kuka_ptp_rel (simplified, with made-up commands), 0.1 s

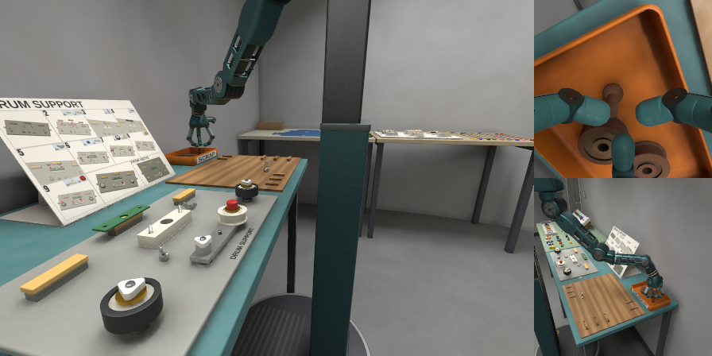R joints 31 39 53 -15 -55 -158, 561 -316 43, -1 0 -100, -65 76 1, 23, tips 0 -20 137, 17 10 136, -17 10 137. Torso joints 774. Base. Camera -152 720 234, 33 -90 -28, -94 -34 -1

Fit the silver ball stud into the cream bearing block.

PTP_REL {A1 -0.13, A2 0.41, A3 -1.07, A4 -0.18, A5 0.57, A6 0.33}
GRIP(23.3)
SET_base({forward -22.7, left 0.0, turn_left 0.01})
